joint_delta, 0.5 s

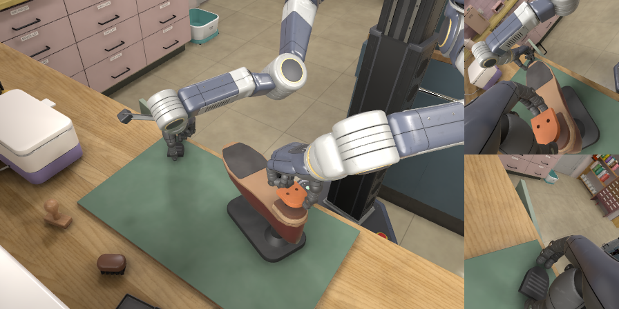R joints -24 66 57 42 -82 -111 118, 546 -241 25, 0 0 -100, -69 -72 0, 54, tips 15 12 124, 23 81 126, 6 82 125, -10 40 66, -21 39 60. L joints 32 92 -80 51 122 -91 -77, 567 159 191, 0 0 -100, 18 98 0, 46, tips 15 -15 124, 23 -75 126, 7 -77 125, -10 -41 59, -22 -41 54. Torso joints 555. Base. Camera 969 412 718, -51 -52 -69, -72 69 0

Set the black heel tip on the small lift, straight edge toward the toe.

R496505519501482507499501t500500500i501501499m500500500r500500500l501500499 L499488497500492506494485t500494500i500504499m500503499r500500500l500500500 B500500500
